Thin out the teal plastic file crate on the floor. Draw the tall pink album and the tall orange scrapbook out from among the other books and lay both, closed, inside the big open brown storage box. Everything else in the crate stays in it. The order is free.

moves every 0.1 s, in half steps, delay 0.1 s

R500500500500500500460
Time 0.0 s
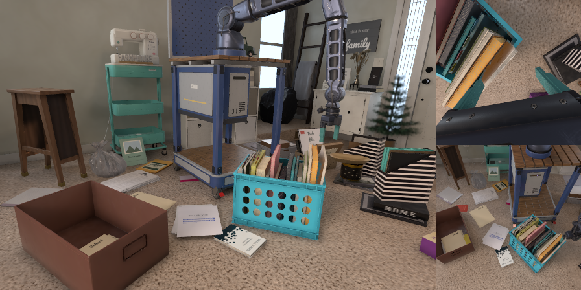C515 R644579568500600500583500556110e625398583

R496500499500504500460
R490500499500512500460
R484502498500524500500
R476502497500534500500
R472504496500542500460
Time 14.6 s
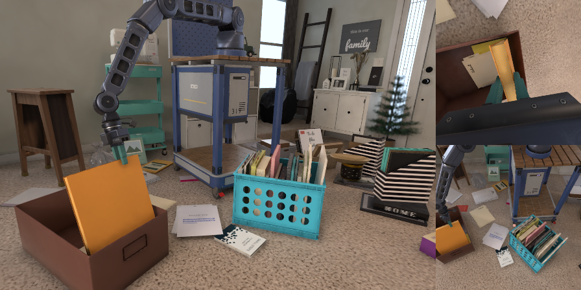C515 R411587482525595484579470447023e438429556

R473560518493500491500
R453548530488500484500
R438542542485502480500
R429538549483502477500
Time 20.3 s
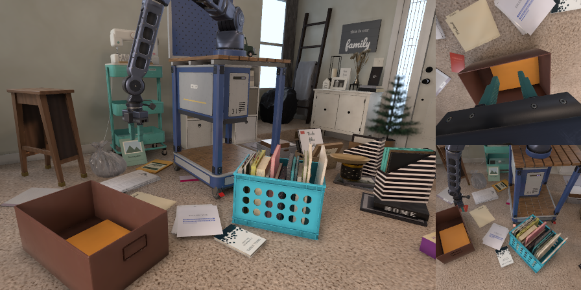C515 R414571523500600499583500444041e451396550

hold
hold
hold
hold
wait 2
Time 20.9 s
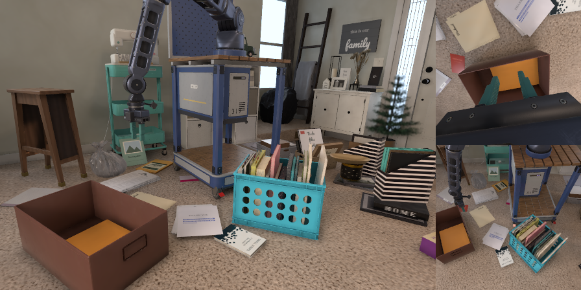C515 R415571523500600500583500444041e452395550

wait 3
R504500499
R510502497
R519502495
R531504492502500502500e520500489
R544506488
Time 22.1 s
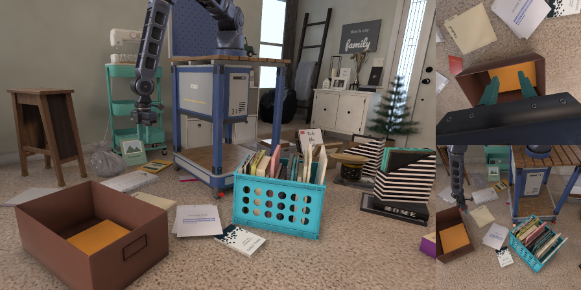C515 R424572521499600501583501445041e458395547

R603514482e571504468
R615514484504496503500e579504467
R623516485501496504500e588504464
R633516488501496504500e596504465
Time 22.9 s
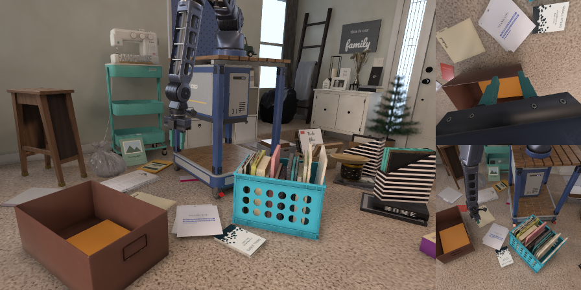C515 R461577516495600503585506448041e485397536

R665516517500494502500
R666514523500494502500
R669514532500494502500
R668514540500492502500
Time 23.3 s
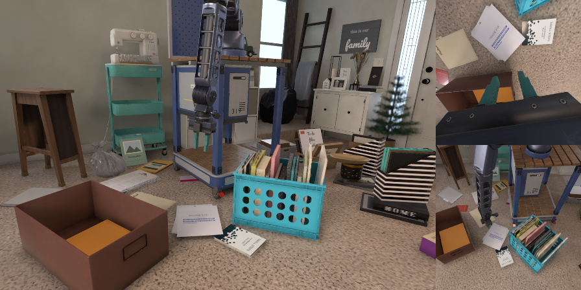C515 R487580518494600503586507450041e505397532

R667512548498492502500
R664512555498492502500e641506504
R661510563498494502500
R660508571498494500500
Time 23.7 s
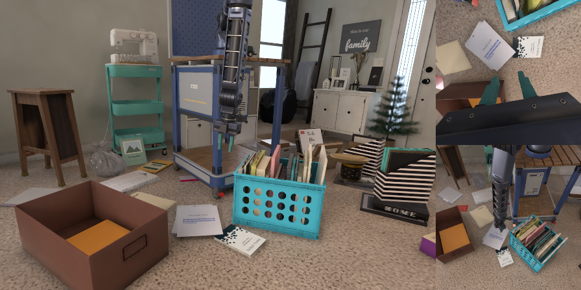C515 R513582525492600502588508454041e526398531

R657506577498492500500
R646504581496492497500e640506528
R637504586498492498500
R629502591498494498500
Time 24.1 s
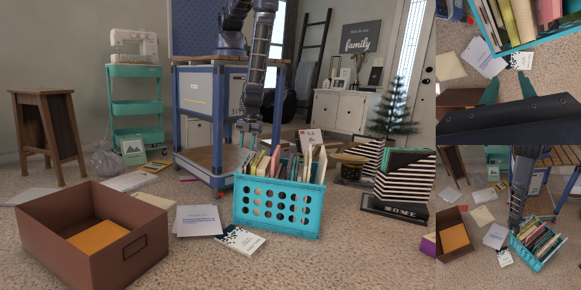C515 R537583536492600500590507457041e549399534

R620502594499494496500e625506542
R612500594499494496500
R604500595499494496500
R594498594501494496500e606504549
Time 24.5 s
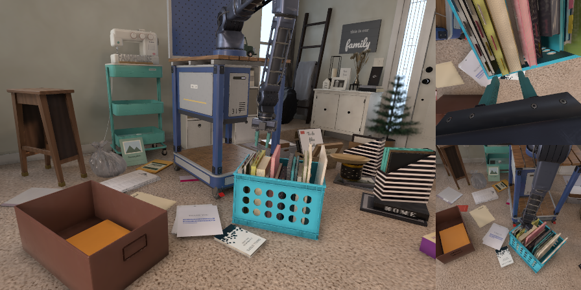C515 R557583551494600499592505460041e569400541

R584496591501494496500e600504550
R576496589501494496500e594504552
R567496584501496496500e584504548
R559496581501496496500e576504547
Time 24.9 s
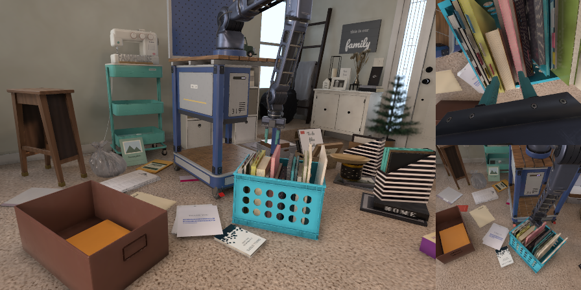C515 R571583565496600499593503463041e586401548

R550496574501496496500e567504544
R543496569e559502541
R536496562503498496500e551502537
R531496553503498496500
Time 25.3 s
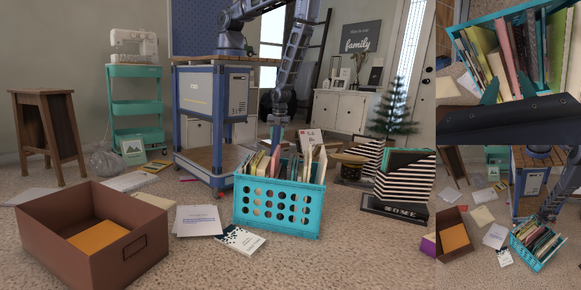C515 R580582577498600499594501465041e597401556

R524496544
R519496537
R514498526
R510498518e516500512
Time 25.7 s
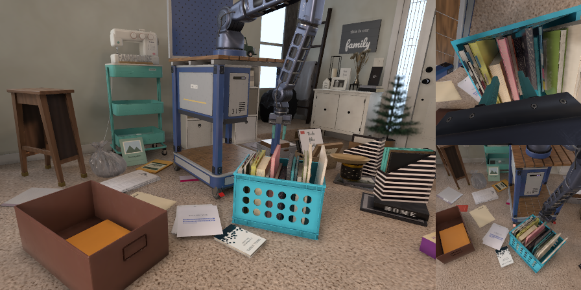C515 R584582585500600500594500466041e603402560

Re511500510
hold
hold
hold
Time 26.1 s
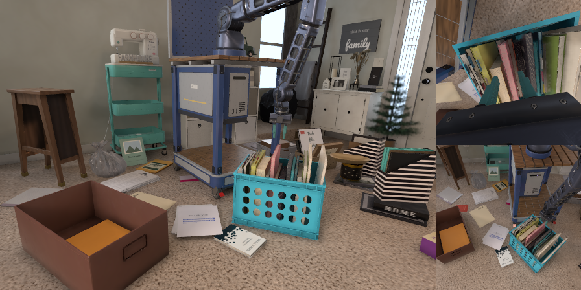C515 R585582587500600500594500466041e605402562

R500522502
R499546504
R499570506
R499582504
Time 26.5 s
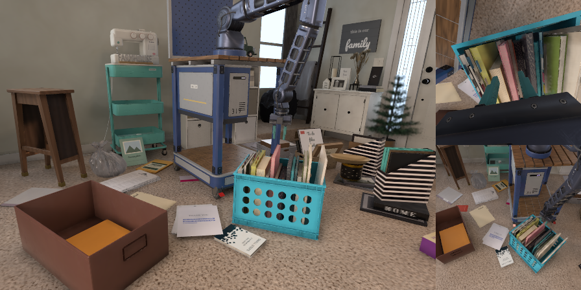C515 R585584587500600500594500466041e606405562

R499580504
R500570502
R500546500
hold
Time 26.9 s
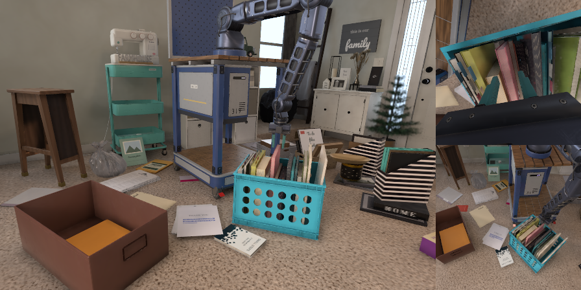C515 R585597588499600500594501466041e606417561

R500510500
hold
hold
R500500500500498500460
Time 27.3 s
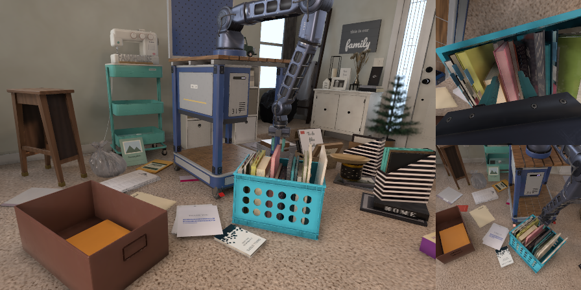C515 R585600588500600500594500466041e606421561

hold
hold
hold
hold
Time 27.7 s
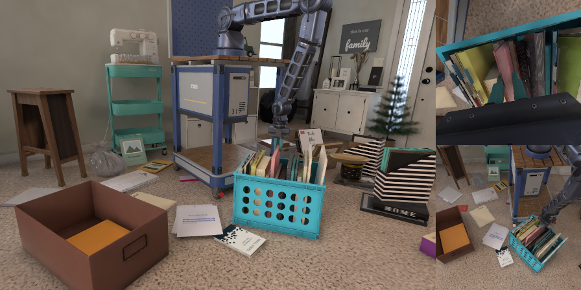C515 R585600588500600500594500467018e607421561

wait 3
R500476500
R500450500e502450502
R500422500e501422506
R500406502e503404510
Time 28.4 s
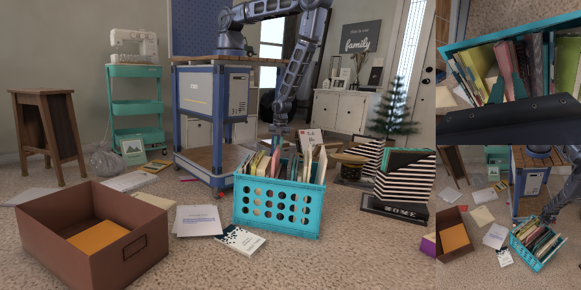C515 R585596588500600500594500467019e606418560

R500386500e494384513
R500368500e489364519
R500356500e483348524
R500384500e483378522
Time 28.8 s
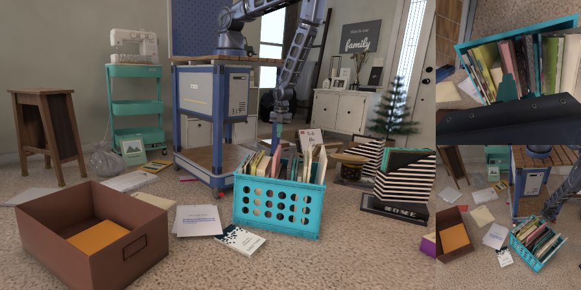C515 R585578588500600500594500467000e606401562

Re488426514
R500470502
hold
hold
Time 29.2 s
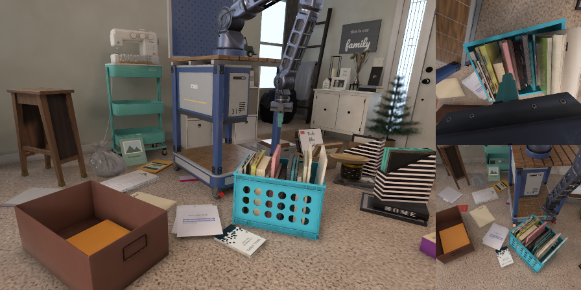C515 R585566588500600500594500467000e603385565

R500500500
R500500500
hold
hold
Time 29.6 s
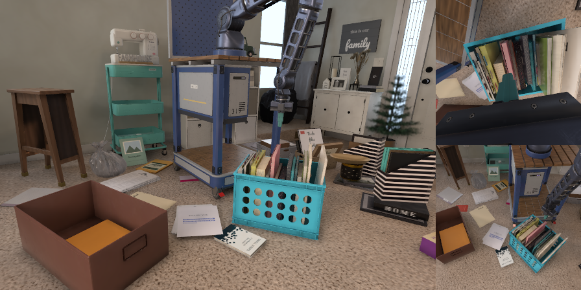C515 R585566588500600500594500467000e603385565

R500520502500500500540
R500542502
R499570504
R500588502
R499602504
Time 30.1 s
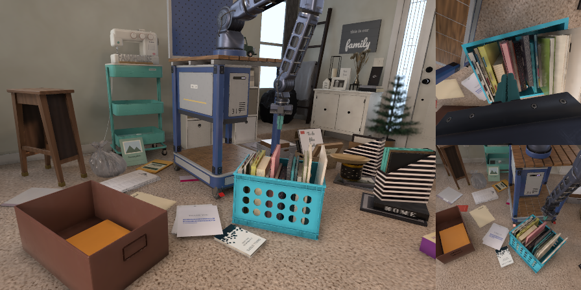C515 R585571588500600500594500467013e604391564

R499606504
R499602504
R499594504
R500580502
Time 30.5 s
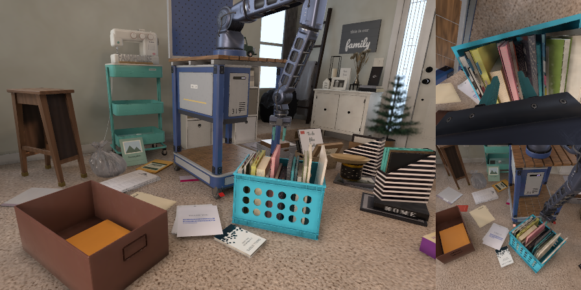C515 R585587589499600500594501467040e606408561

R500566502
R500544500
hold
hold
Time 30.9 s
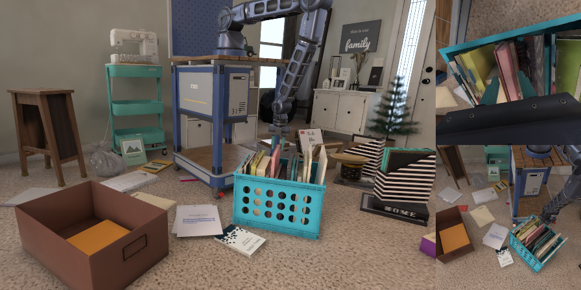C515 R585599589500600500594500467040e607420561

hold
R500500500500502500460
hold
hold
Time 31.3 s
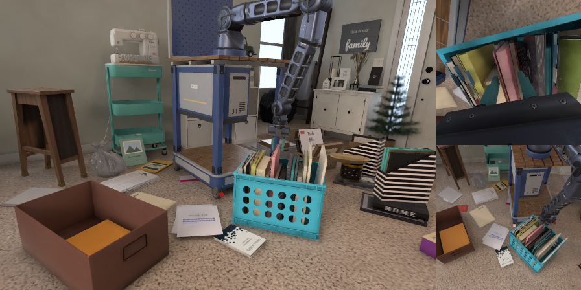C515 R585600589500600500594500466040e606421561

hold
hold
hold
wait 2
R500476500e503476505
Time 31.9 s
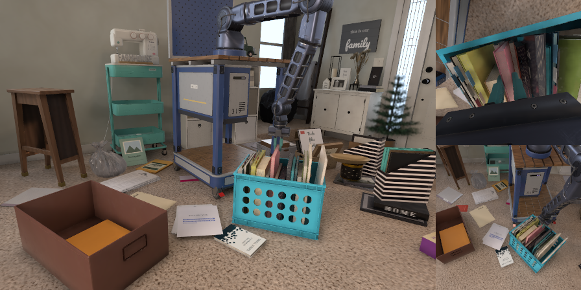C515 R585600589500600500594500466018e606421560

R500450500e503450505
R500422498e503422508
R500402500e504404513
R500382500e498382516
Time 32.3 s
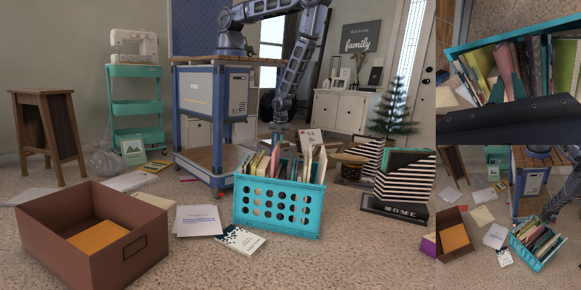C515 R585592589500600501594500466018e606415560

R500364500e493362521
R500354500e488348529
R500348500e481340536
R500346500e476338543
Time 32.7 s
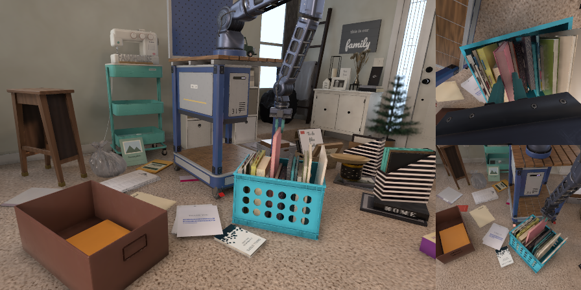C515 R585572589500600501594501466018e604395563

R500344500e469334550
R500344500e464334558
R500344500e456334567
R500344500e449334576
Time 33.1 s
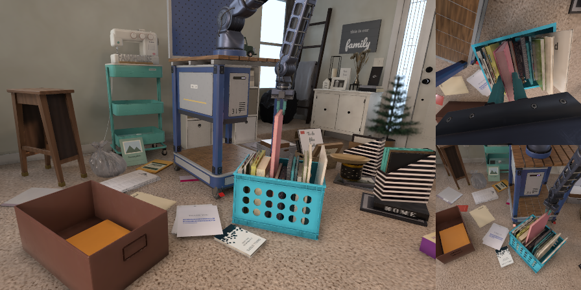C515 R586547589500600501594501466018e599368569

R498344500e442336585
R498344500e434338594
R500344500e429342605
R500344500
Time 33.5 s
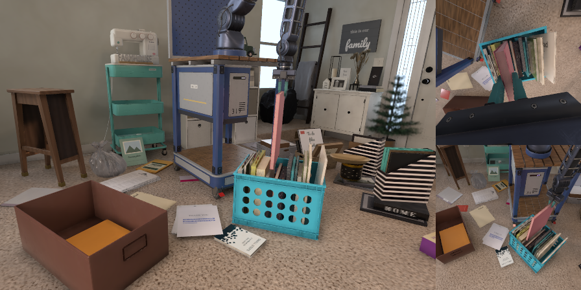C515 R585523589499600501594501466018e590342582

R498346498
R488350486
R474358472e387382601
R451382445496502497500e378410566
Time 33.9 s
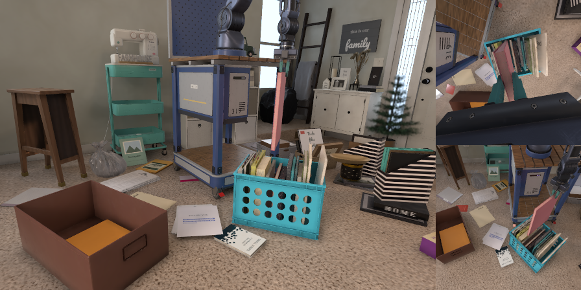C515 R584499588499600501594501466018e576318600

R428412421
R411450403496504497500
R400480395498504500500
R396502390498504500500
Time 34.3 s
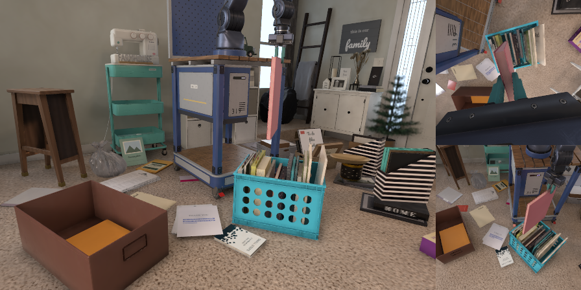C515 R574485577501600500594499465018e556306606

R395512388498506500500
R393516388
R392516390496506499500
R390518392
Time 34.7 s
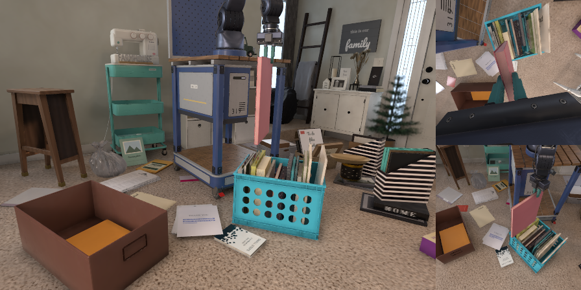C515 R557487559502600501593499462018e543309595

R390520394498506500500
R387522395498506500500
R387524395
R385526399496506499500
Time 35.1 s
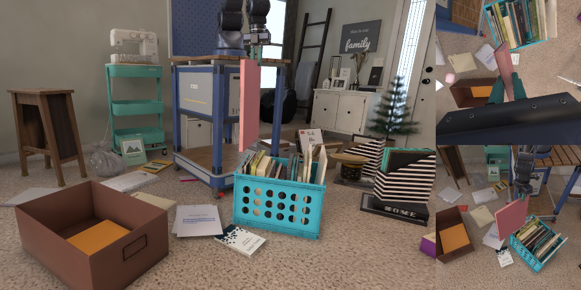C515 R540491542502600500591498460018e530314585

R385528399
R382530403498506500500
R382530405498506500500e414548450
R382532407496506499500e414550454
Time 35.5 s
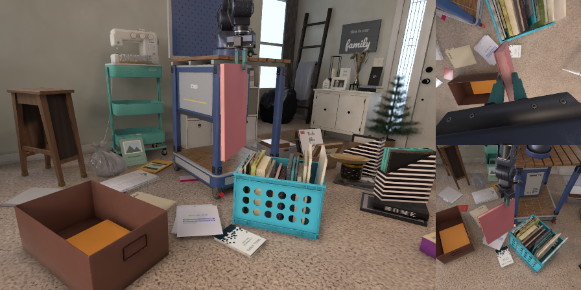C515 R522496526503600500590497457018e516320576

R379534410496506501500e413554456
R379536412496506501500e415556458
R377538414498506500500e417560460
R376540416498506500500e416564462
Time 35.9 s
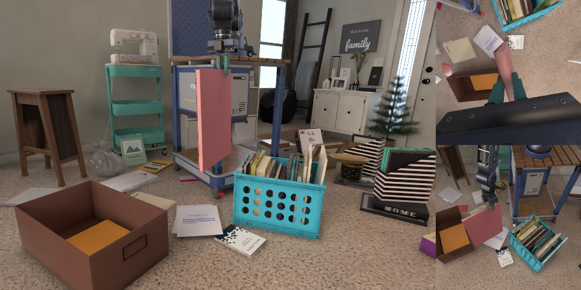C515 R503502512503600499589497454018e502329568

R376542418496506499500
R376544420496506499500
R375546424496506499500
R373548426498506500500
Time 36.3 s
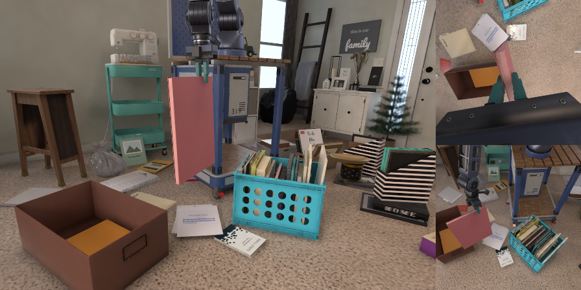C515 R484509499504600499587495452018e488340562

R373548428496506499500
R372550432496506499500
R372552434496506499500
R372554436498506502500
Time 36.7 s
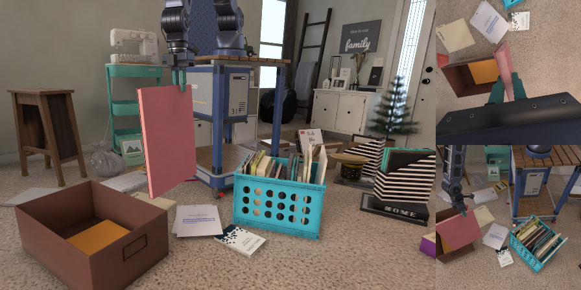C515 R464517487506600498586494449018e475352557

R371556439498506502500
R373556442498508500500
R378554447496506499500
R395546455496506499500
